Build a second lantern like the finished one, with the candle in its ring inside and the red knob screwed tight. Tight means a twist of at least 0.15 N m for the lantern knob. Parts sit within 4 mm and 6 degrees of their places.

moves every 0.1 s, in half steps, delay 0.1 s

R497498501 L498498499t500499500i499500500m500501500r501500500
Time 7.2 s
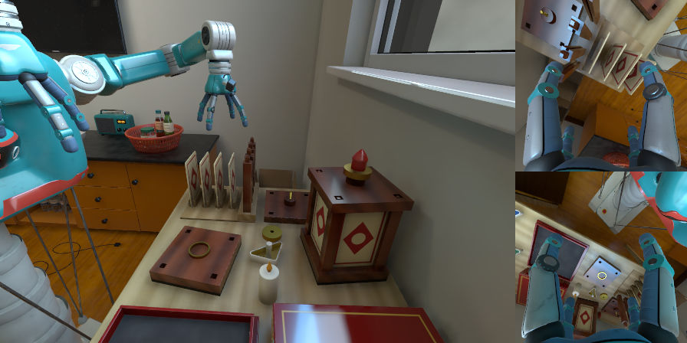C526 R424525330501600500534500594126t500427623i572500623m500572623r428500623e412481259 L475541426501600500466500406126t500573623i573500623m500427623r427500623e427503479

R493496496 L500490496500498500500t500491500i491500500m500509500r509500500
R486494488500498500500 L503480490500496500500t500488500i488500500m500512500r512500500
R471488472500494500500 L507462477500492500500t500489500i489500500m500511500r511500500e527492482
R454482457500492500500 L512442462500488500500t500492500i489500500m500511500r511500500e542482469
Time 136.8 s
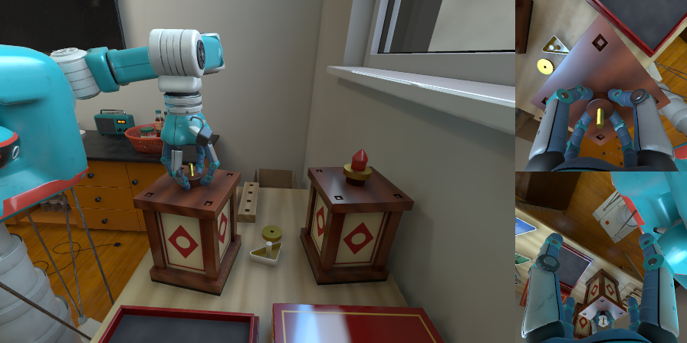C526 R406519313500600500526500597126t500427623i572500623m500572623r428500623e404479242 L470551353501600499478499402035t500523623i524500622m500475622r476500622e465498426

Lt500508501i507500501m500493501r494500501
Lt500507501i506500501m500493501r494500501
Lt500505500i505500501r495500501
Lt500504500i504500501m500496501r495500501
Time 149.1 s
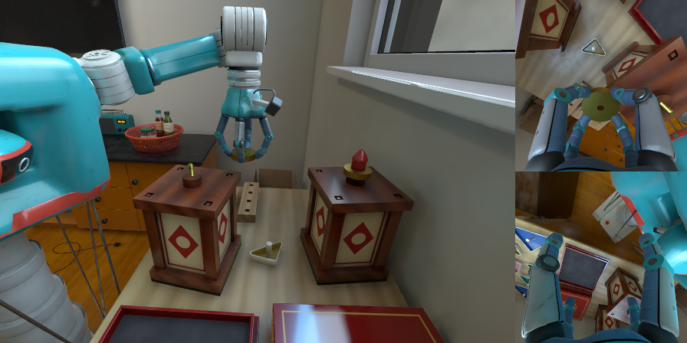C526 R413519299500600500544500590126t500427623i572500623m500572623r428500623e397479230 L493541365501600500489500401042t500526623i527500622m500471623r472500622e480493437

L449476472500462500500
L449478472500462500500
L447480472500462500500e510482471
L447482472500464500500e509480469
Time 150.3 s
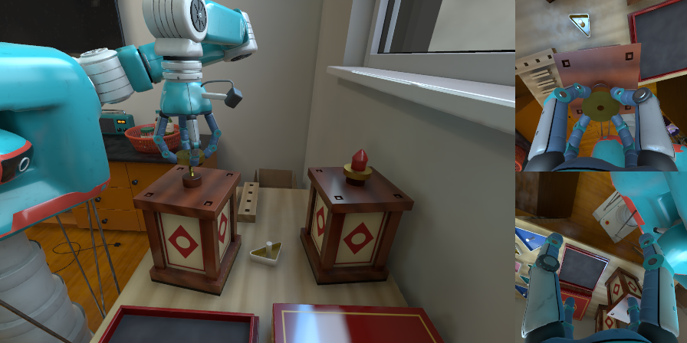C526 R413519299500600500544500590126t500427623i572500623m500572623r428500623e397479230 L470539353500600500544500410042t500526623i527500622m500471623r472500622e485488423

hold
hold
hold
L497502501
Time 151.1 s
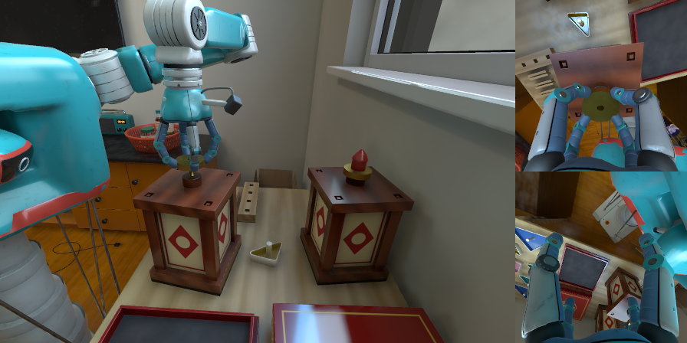C526 R413519299500600500544500590126t500427623i572500623m500572623r428500623e397479230 L470542353500600500544500410042t500526623i527500622m500471623r472500622e485490423

L497514501i468499483m499534482r533499483
L497514501i468499483m499534482r533499483
L499512502i468499483m499534482r533499483
L499508502i468499483m499534482r533499483
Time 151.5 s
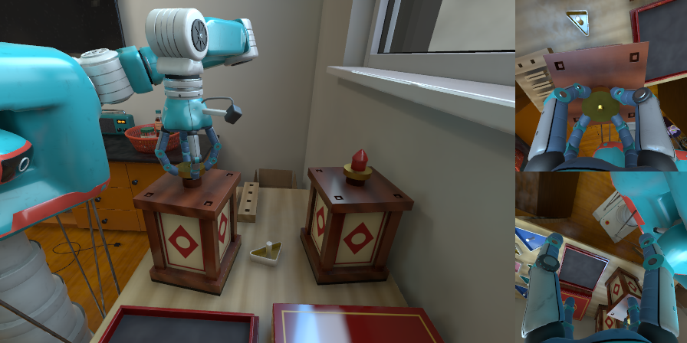C526 R413519299500600500544500590126t500427623i572500623m500572623r428500623e397479230 L470545353500600500544500410042t500526623i527500622m500471623r472500622e486491423

L497506501i468499483m499534482r533499483
Li468499483m499534482r533499483
Li468499483m499534482r533499483
Li468498483m499534482r533498483
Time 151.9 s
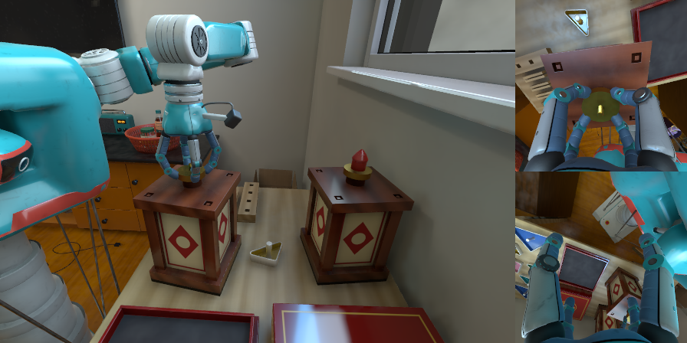C526 R413519299500600500544500590126t500427623i572500623m500572623r428500623e397479230 L470547353500600500544500410042t500526623i527500622m500471623r472500622e486492423

L500498500i468498483m499534482r533498483
Lt500482492i475499488m499527488r526499488
Lt500494498i491500497m500510497r509500497
Lt500501500i501500500m500499500r499500500
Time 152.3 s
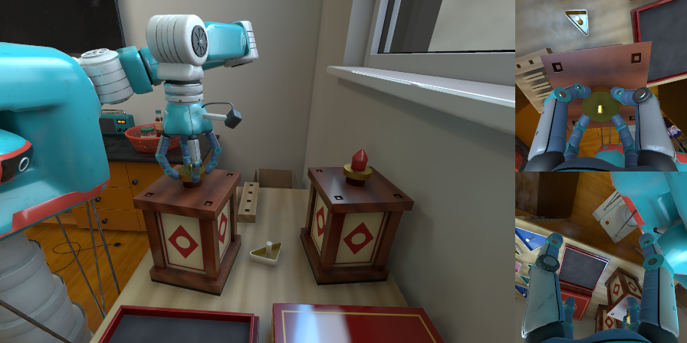C526 R413519299500600500544500590126t500427623i572500623m500572623r428500623e397479230 L470547353500600500544500410043t500526623i528500623m500470623r472500622e486492423

Lt500502500i502500500m500498500r498500500
L499500502t500503500i503500500m500497500r497500500
Lt500503500i503500500m500497500r497500500
Lt500508500i507500500m500493500r493500500
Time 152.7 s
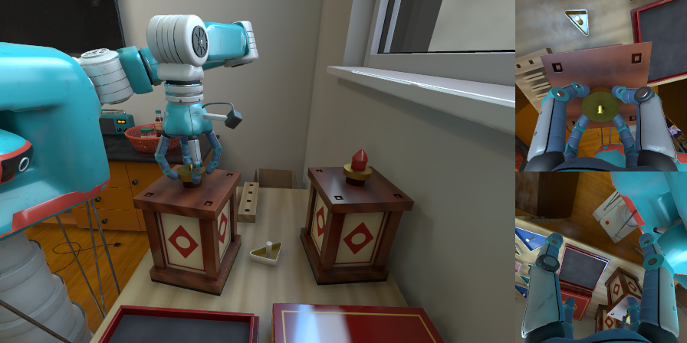C526 R413519299500600500544500590126t500427623i572500623m500572623r428500623e397479230 L470547353500600500544500410049t500530623i531500623m500467623r468500623e486492423

Lm500495500r495500500
Lm500497500r496500500
Lt500502500
hold
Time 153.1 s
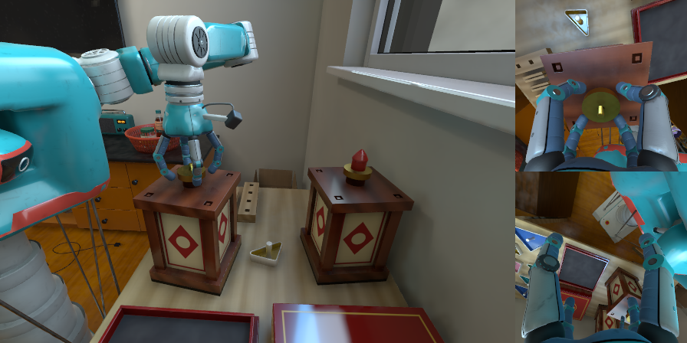C526 R413519299500600500544500590126t500427623i572500623m500572623r428500623e397479230 L470547353500600500544500410061t500537623i537500623m500463623r463500623e486492423

Li501500500
hold
hold
L498482499
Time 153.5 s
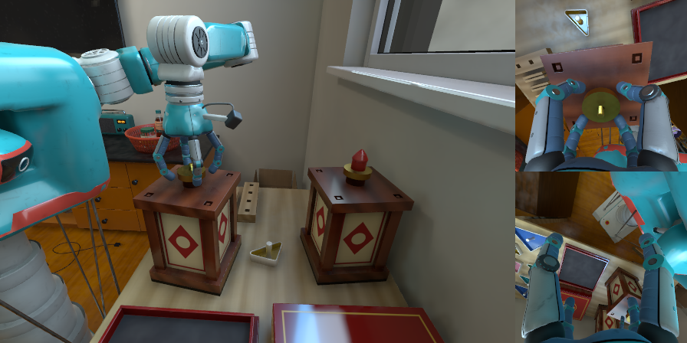C526 R413519299500600500544500590126t500427623i572500623m500572623r428500623e397479230 L470547353500600500544500410061t500537623i537500623m500463623r463500623e486492423

L500466500499498497500t500496500i496500500m500504500r504500500
L506450505501494498500t500489500i488500500m500512500r511500500
L514444512500488500500t500496500i496500500m500504500r504500500
L530464521500478500500t500493498i490500497m500511497r511500497
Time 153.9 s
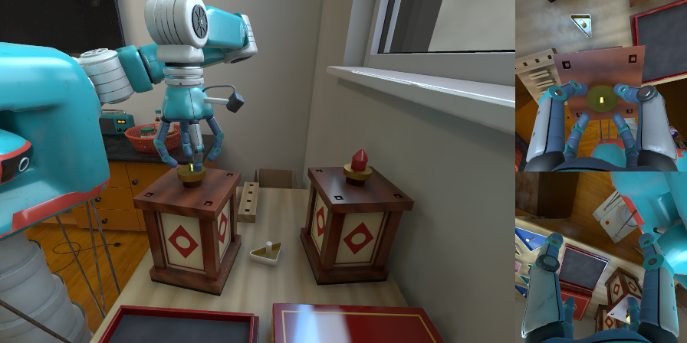C526 R413519299500600500544500590126t500427623i572500623m500572623r428500623e397479230 L472539353501600500547499412049t500531623i532500623m500469623r468500623e485490424

L541488529500468500500t500497500i497500500m500503500r502500500
L547500532500464500500t500496501i497500501m500504501r503500501
L548502533500462500500t500500501i499500501m500501501r501500501
L548504533500462500500t500490497i485500495m500515495r516500495e482498531
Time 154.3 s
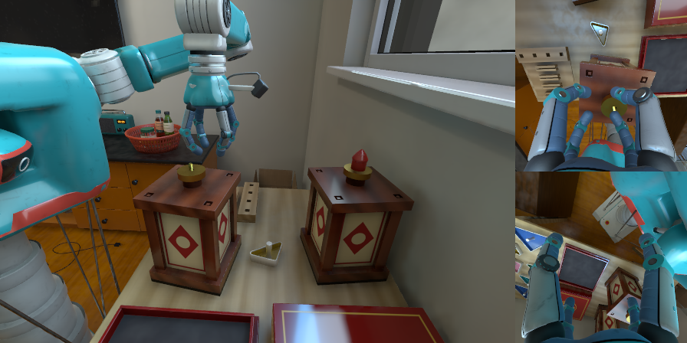C526 R413519299500600500543500590126t500427623i572500623m500572623r428500623e397479230 L481537359501600499566499425040t500527623i527500623m500473623r472500623e482489431

L547504532500464500500t500499500i499500500m500501500r502500500
L547502532501464498500
L548504533501464498500
L548506533500464500500i503500501
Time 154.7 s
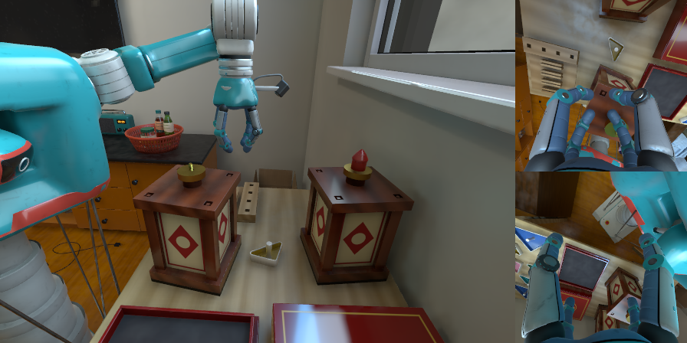C526 R413519299500600500544500590126t500427623i572500623m500572623r428500623e397479230 L492538367501600500585499447035t500525623i524500622m500477622r477500622e478489437

L547506532500464500500
L547504532500462500500
L547504532500462500500
L547506532501464498500
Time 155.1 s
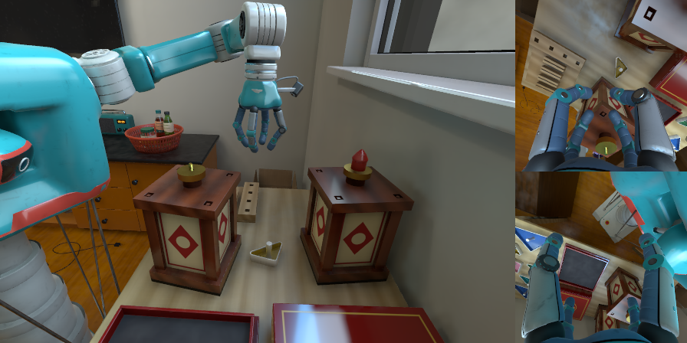C526 R413519299500600500544500590126t500427623i572500623m500572623r428500623e397479230 L503540374500600500596500473037t500525623i526500623m500475623r475500623e476490441

L547506530501464498500
L547506530500464500500
L549508531500464500500
L549512531501464498500
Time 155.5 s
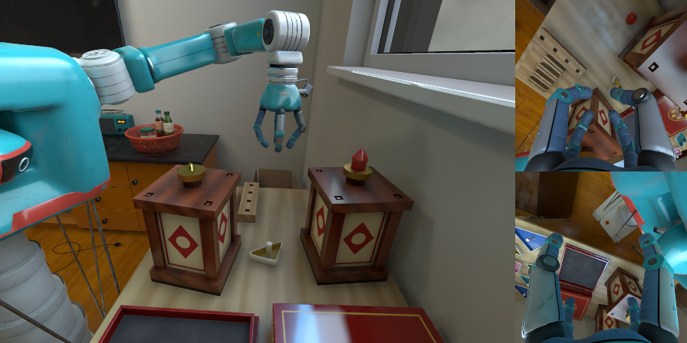C526 R413519299500600500544500590126t500427623i572500623m500572623r428500623e397479230 L513542380500600500600500501037t500526623i526500623m500475623r475500623e476491442

L549514531501464498500
L550516529500464500500
L551520528500464500500
L552524526501462498500
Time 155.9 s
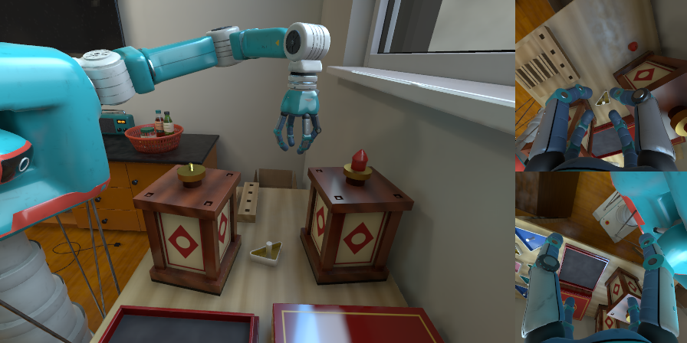C526 R413519299500600500544500590126t500427623i572500623m500572623r428500623e397479230 L525546387500600500596500528037t500526623i526500623m500475623r475500623e477493442

L552530526501462498500e512508486
L551534523500466500500
L550538520500468500500
L547546517501472498500
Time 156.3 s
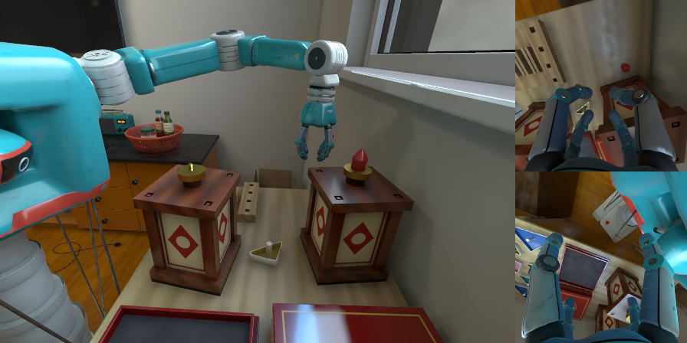C526 R413519299500600500544500590126t500427623i572500623m500572623r428500623e397479230 L537553392500600500585500553037t500526623i526500623m500475623r475500623e480495438

L546546511499474497500
L541552507501476498500
L538558503501480498500
L536560500500486500500
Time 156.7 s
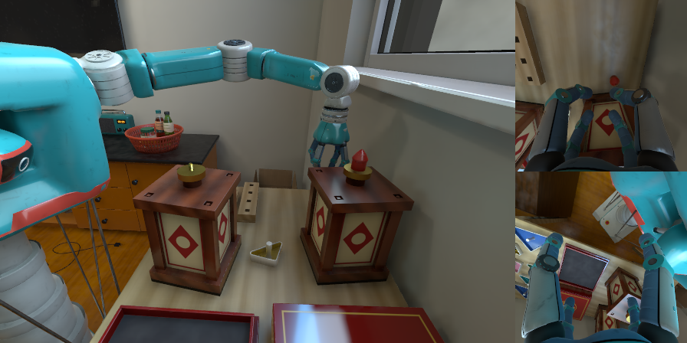C526 R413519299500600500544500590126t500427623i572500623m500572623r428500623e397479230 L547565394500600501573499569037t500526623i526500623m500475623r475500623e484502432

L531562495500488500500
L527564491501492498500
L521564488501494498500
L516550490
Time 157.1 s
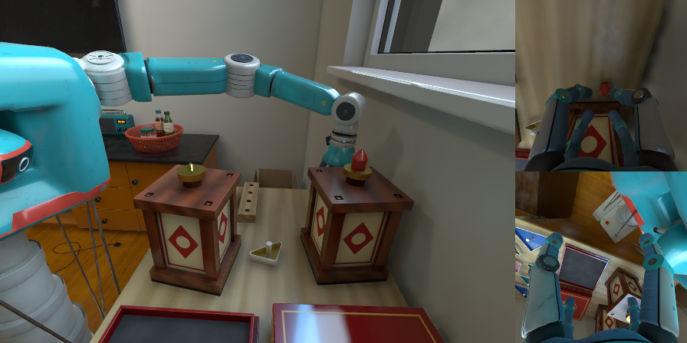C526 R413519299500600500544500590126t500427623i572500623m500572623r428500623e397479230 L554580393500600501567499574037t500526623i526500623m500475623r475500623e489510423

L508534493
L503520495
L501510498
L500502500
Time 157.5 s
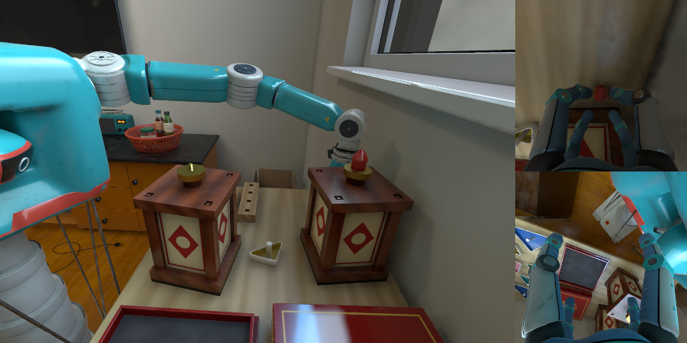C526 R413519299500600500544500590126t500427623i572500623m500572623r428500623e397479230 L556587391500600501566499575037t500526623i526500623m500475623r475500623e490516418

hold
hold
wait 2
L498508495498500499500
L496520489
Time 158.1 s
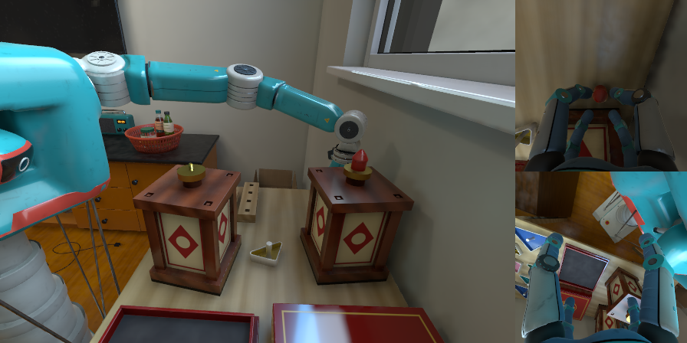C526 R413519299500600500544500590126t500427623i572500623m500572623r428500623e397479230 L556588391500600501566499575037t500526623i526500623m500475623r475500623e490517417

L495536487
L496546489498500499500
L499542493
L498530499
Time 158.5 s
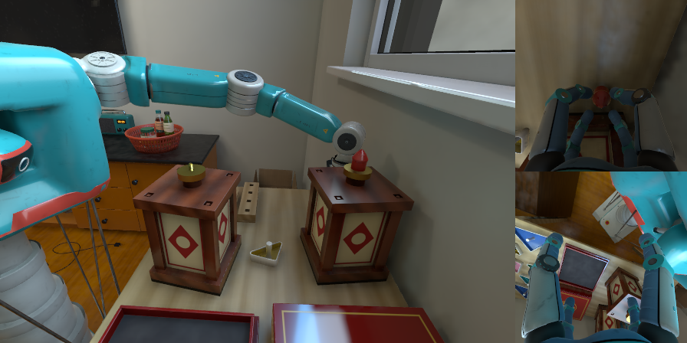C526 R413519299500600500544500590126t500427623i572500623m500572623r428500623e397479230 L555595389501600499566500575037t500526623i526500623m500475623r475500623e490521415

L498518504
L501508507
L500502504
hold
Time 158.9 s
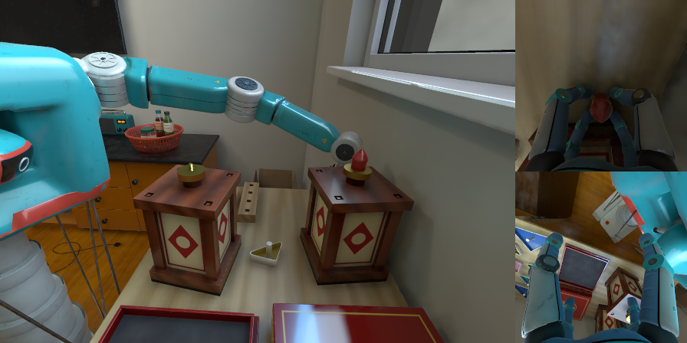C526 R413519299500600500544500590126t500427623i572500623m500572623r428500623e397479230 L556601389501600499566500575037t500526623i526500623m500475623r475500623e490524413

Lt500495500i496500500m500504500r503500500
Lr504500500
Lt500495500i495500500m500505500r504500500
Lt500495500i495500500m500505500r504500500
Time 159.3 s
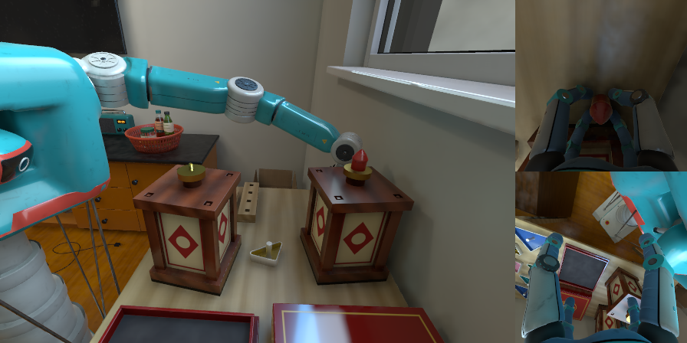C526 R413519299500600500544500590126t500427623i572500623m500572623r428500623e397479230 L556601389501600499566500575032t500522623i523500623m500477623r477500623e490524413

Lt500495500i495500500m500505500r504500500
Lt500495500i495500500m500505500r504500500
Lt500500499i495500500m500500499r505500500
Lt500495498i495500498m500507497r505500498
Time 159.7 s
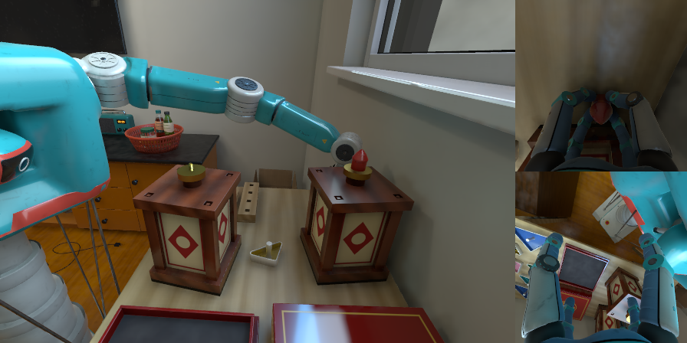C526 R413519299500600500544500590126t500427623i572500623m500572623r428500623e397479230 L556601389501600499566500575024t500518624i519500623m500481624r480500623e490524413

Lt500486493i482500491m500520490r518500491
Lt500478487i472500481m500530481r528500481
Lt500477485i469500478m500532478r531500479
Li470500479r529500480
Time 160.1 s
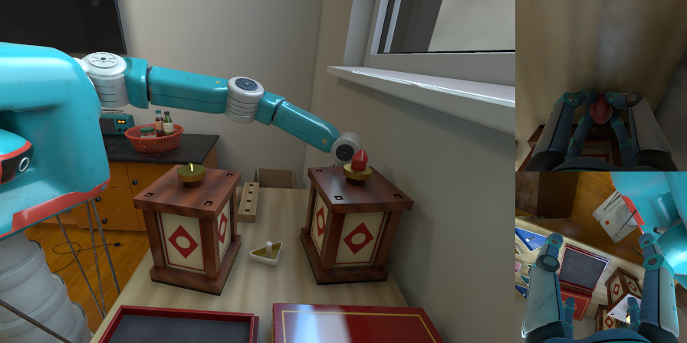C526 R413519299500600500544500590126t500427623i572500623m500572623r428500623e397479230 L556601389501600499566500575020t500516623i516500623m500483623r483500622e490524413

Lt500478486m500531479
hold
hold
L499482502
L499464502
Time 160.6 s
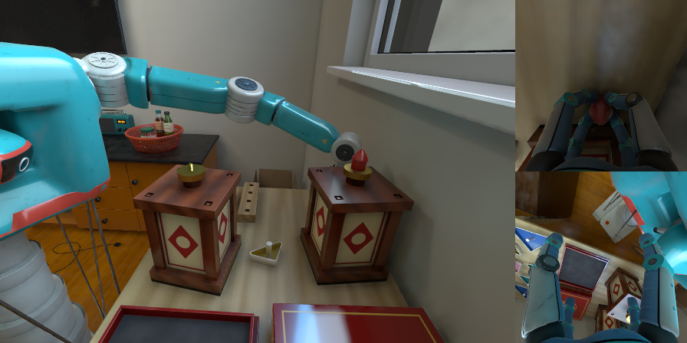C526 R413519299500600500544500590126t500427623i572500623m500572623r428500623e397479230 L555601389501600499566500575019t500515622i516500622m500483622r483500622e490524413

L499436502
L496418503
L489416508
L483422512
